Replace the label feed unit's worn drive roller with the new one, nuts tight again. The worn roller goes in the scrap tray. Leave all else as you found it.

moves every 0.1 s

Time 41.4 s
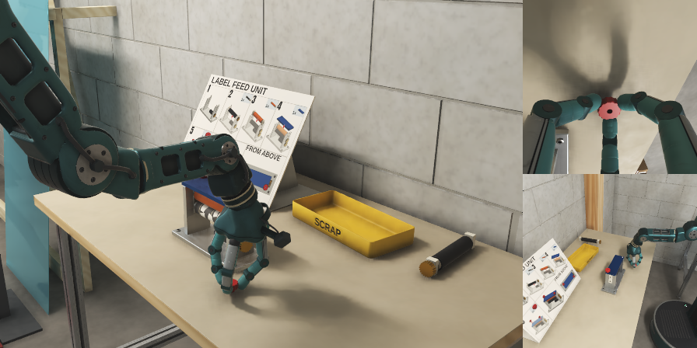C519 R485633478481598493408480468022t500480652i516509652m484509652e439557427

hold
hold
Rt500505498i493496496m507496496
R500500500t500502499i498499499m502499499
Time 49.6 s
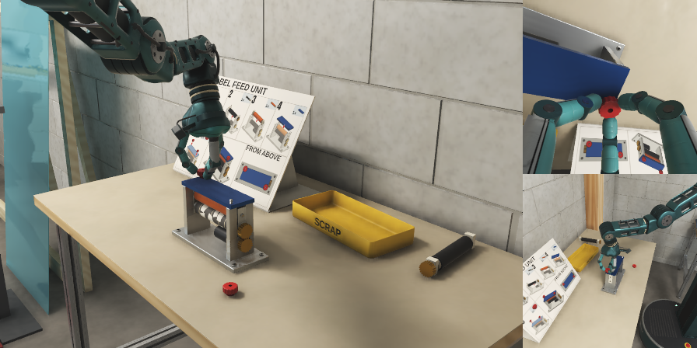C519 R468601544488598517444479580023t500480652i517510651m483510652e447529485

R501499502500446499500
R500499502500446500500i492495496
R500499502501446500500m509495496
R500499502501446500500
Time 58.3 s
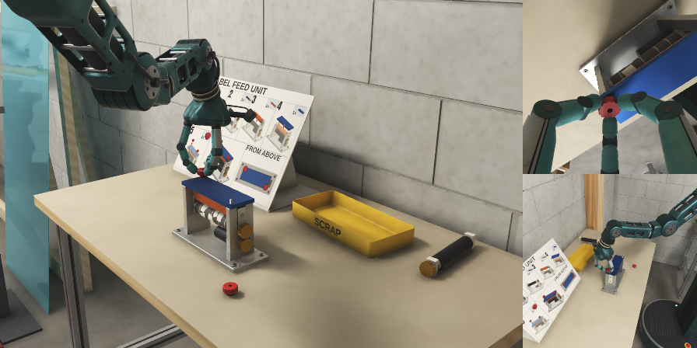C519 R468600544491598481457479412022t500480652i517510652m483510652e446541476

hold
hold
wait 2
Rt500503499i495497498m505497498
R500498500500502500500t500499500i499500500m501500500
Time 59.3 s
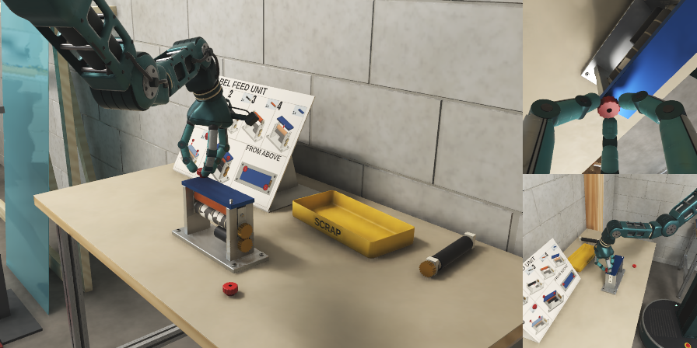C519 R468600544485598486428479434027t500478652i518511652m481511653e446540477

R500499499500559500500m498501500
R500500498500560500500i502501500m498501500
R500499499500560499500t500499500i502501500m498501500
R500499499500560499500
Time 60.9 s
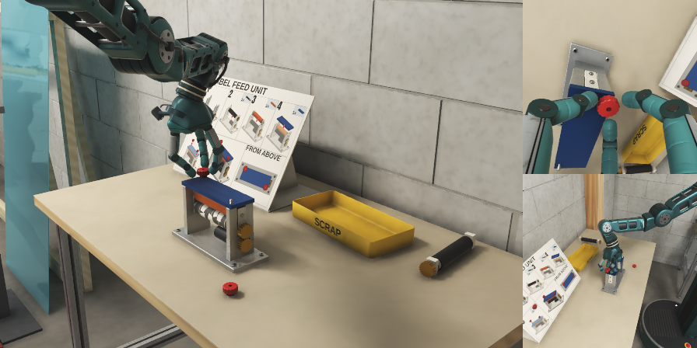C519 R467600544519598507591480535034t500475653i522513652m478513653e451529484

R500500501500560500500
R501500501501560500500
R501501501501560500500
R501501500500560500500
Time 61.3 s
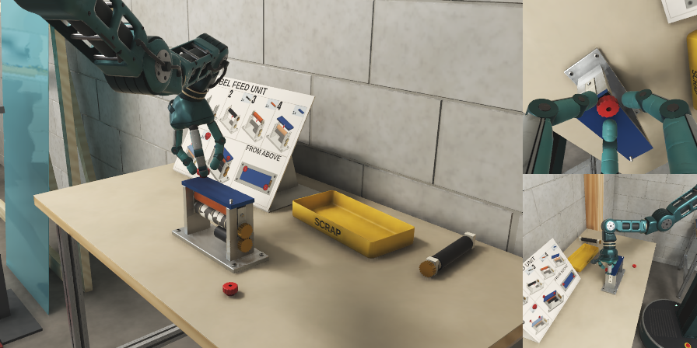C519 R468600544518598490585479452034t500475653i522513652m478513653e450536479

R501501501500560500500
R500501501501560500500
R500502500501560500500
R501501500501556500500
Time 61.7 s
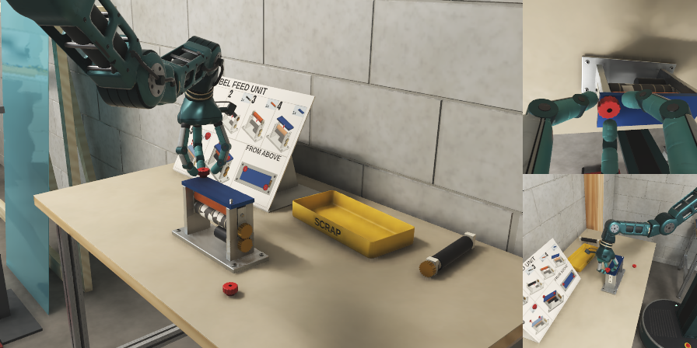C519 R468600544503598480517480404034t500475653i522513652m478513653e448540476

R501501500500535500500
R500500501500513500500
hold
hold
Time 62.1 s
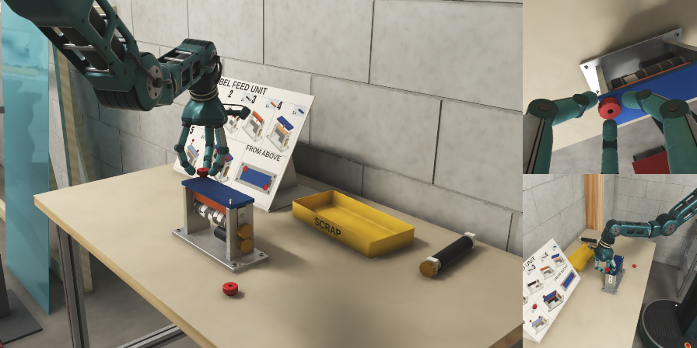C519 R468600544497598480486480403034t500475653i522513652m478513653e447541476

Rt500504500i498499500m503498500
Rt500506500i496498500m505497500
Rt500506500
Ri496498500m504498500
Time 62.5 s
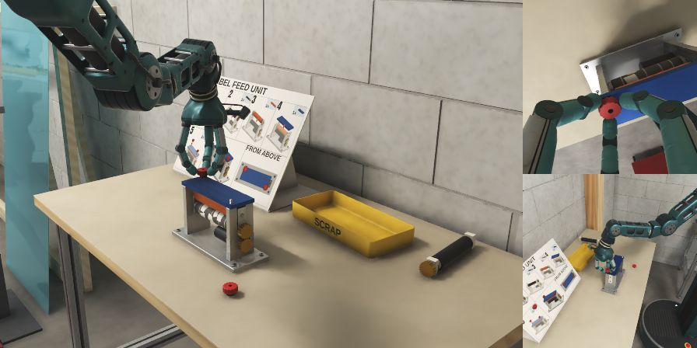C519 R468600544497598480486480403026t500480653i519511652m481511653e447541476

Rt500503499i498499499m503498499
Rt500505497i495497497m506496496
R500500499500498500500t500506497i494497497m507496496
R499500499500487499500t500506497m508496496
R499499499500472499500
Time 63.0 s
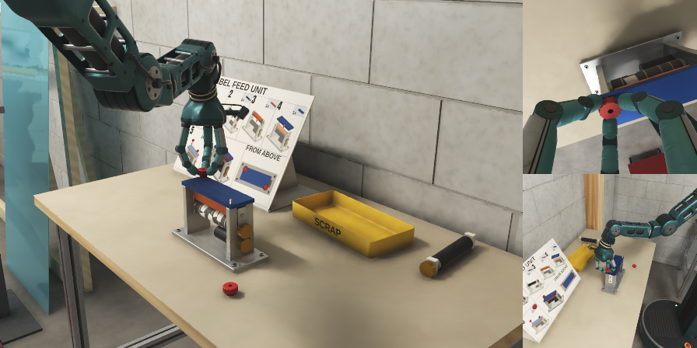C519 R468601544499598480494480402023t500481652i517510652m483510652e447541476

R499499499500457500500m507496497
R499499499500446501500i494496498
R499499498500441500500t500507497i493496497m508495496
R499499498500440500500t500508497i492495496m509495496
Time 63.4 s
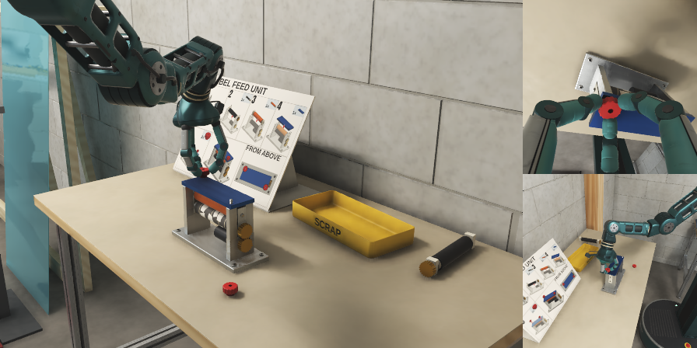C519 R467600544513598484560480423022t500481652i517510652m483510652e449539477

R500499498499440500500m510494495
R500499498499440501500
R501499498499440501500i492495496
R501499498500440500500
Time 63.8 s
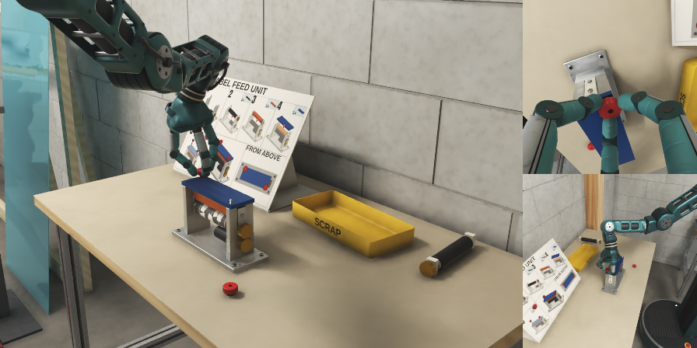C519 R467600544520598500598480498022t500481652i517510652m483510652e451533482

R501499498500440500500
R502499499499440500500
R502499499499440500500
R502499499500440499500
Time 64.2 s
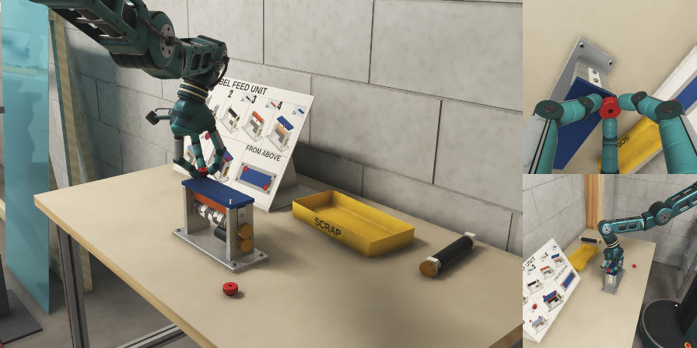C519 R467600544512598516564480574022t500481652i517510652m483510652e451526487

R502499500500440499500
R502499500500440499500
R502499501500440499500
R502499501500440499500
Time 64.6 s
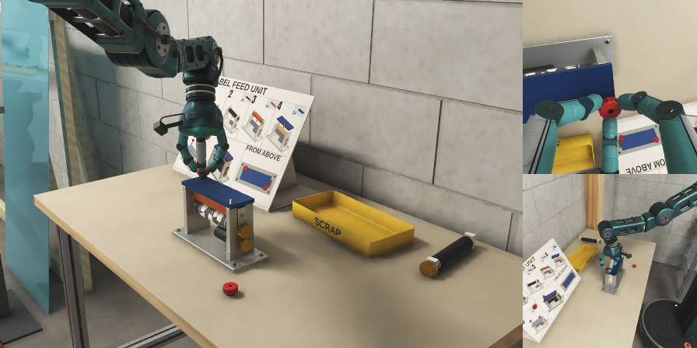C519 R468600543496598520484479597022t500481652i517510652m483510652e449526487

R501499502500440499500
R501499502500440499500
R501499502501440499500
R500499502501440500500
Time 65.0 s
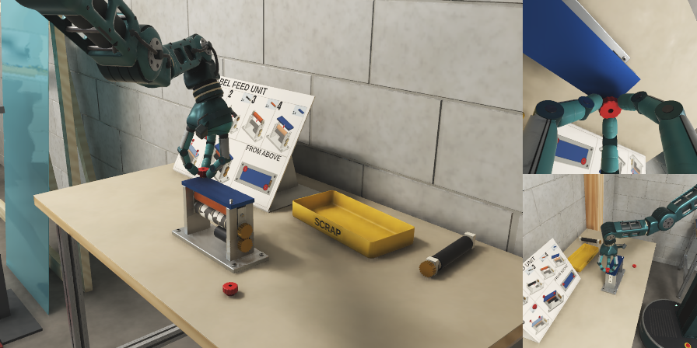C519 R468600544482598510415480549022t500481652i517510652m483510652e446533483

R500499502500440500500
R499499502500439500500
R499499501501440500500
R499499501501441500500t500509496i492494496m508494496
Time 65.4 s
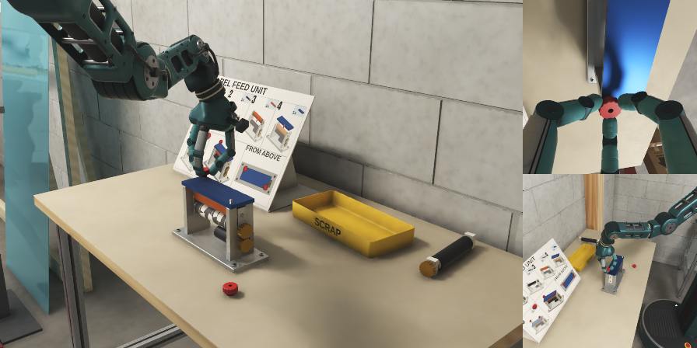C519 R468600544481598492408479466022t500481652i517510652m483510652e445538479

R498499500501440500500
R498499500501444500500
R499499500501464500500
hold
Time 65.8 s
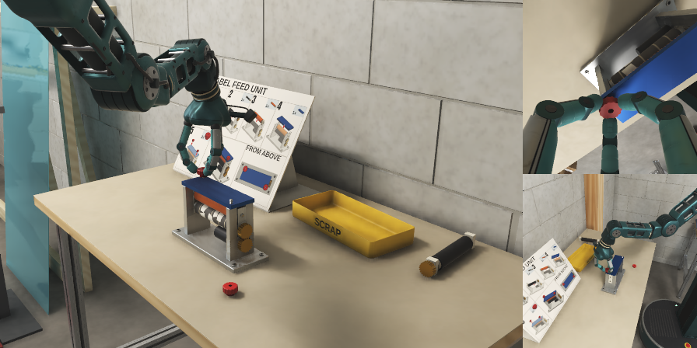C519 R468600544491598482453480414022t500481652i517510652m483510652e446541476

Rt500507497i494495496m507495496
Rt500505497i495496497m505496497
Ri495496497m505496497
Ri495496497m506496497
Rt500506498i495496498
R500498498i495496498
Ri495496498
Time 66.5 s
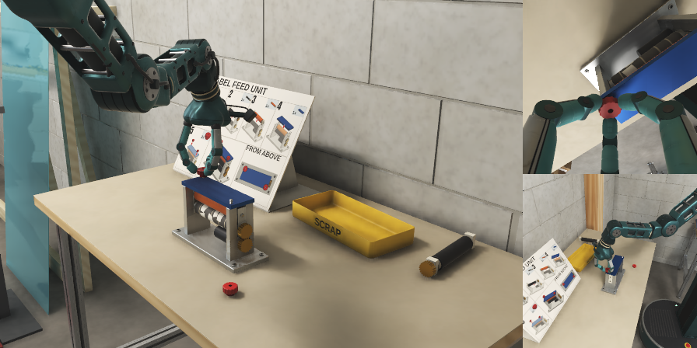C519 R468600544491598482457480412023t500481652i517510652m483510652e446542475

Ri495496497m506496497
Rt500507497i495495497m507495497
Rt500508496i493494496m508494496
Rt500504498i497497498m504497498
R500498499t500500501i501500500m500500499
R500497499500507500500t500499500m499501500
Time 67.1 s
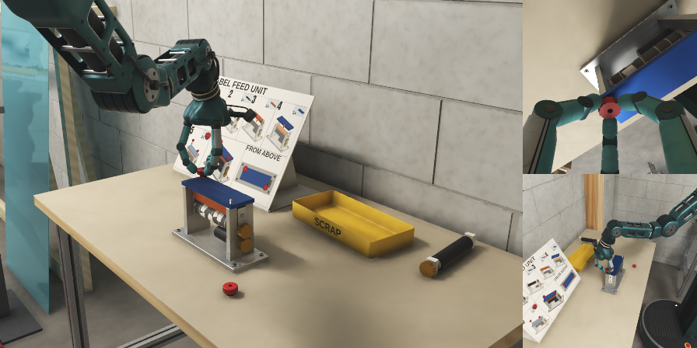C519 R468600544491598482457480412024t500480652i517510652m482510652e446542475

R500498498500520500500t500498500i502501500m499501500
R500499498499535500500t500498499i502501500m498501500
R501500498499549500500t500498499i503502500m497501500
R501500499500557500500t500498499m497502500
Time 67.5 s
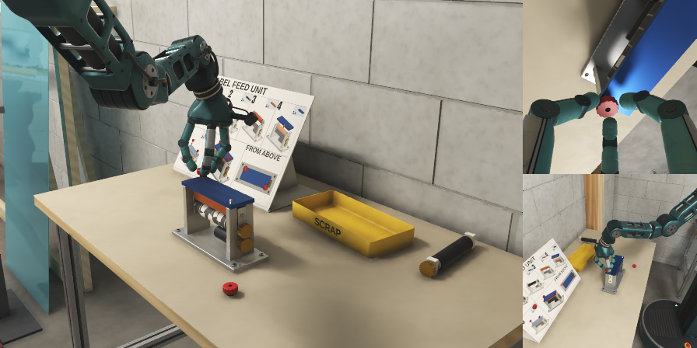C519 R468600543484598488421479442029t500477652i519511652m480511652e445540477

R500499500500559500500m498501500
R500499499500560500500t500498500
R500499499500560500500i501501500
R499500499499560500500i501501501
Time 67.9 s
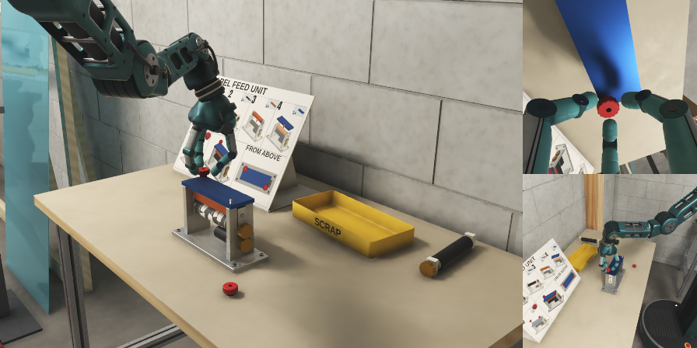C519 R468599543480598505405479523033t500475652i521512652m479512652e445536481

R499499499499560500500m499501501
R499499499499560500500m499501500
R500500499500560500500
R500500500500560500500
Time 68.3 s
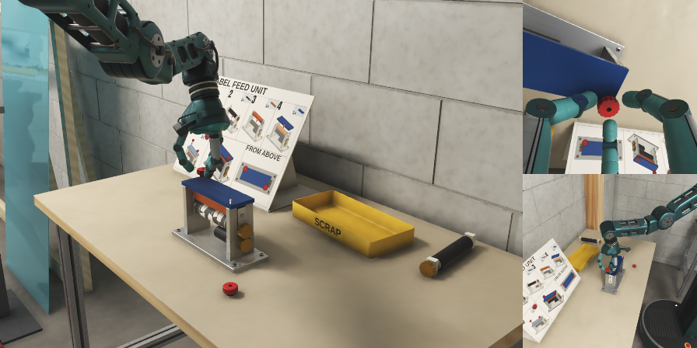C519 R467599543491598519458479588035t500474652i522513653m478513652e447529485

R499500499499560500500
R499499500499559500500
R499499500500559500500
R500499501501560500500
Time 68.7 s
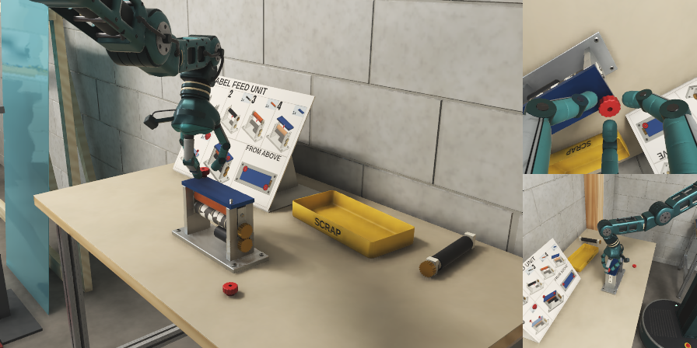C519 R467599544509598518541480589035t500474652i522513653m478513652e450526487

R500500500500560501500
R500500501500560501500
R500500501500560500500
R500500501500560500500
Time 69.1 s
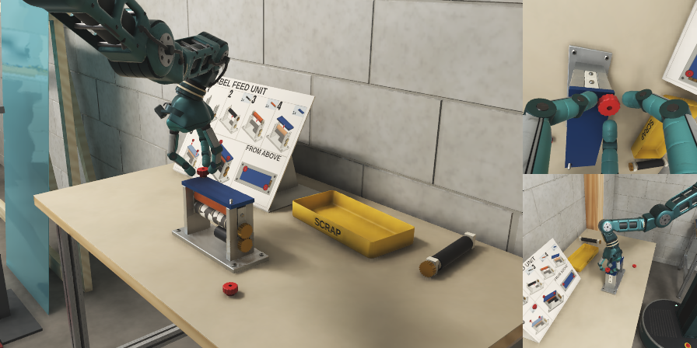C519 R467599544519598507591480535035t500474652i522513653m478513652e451530483

R500501501501560500500
R500501501501560500500
R501501500500560500500
R501500500500560500500
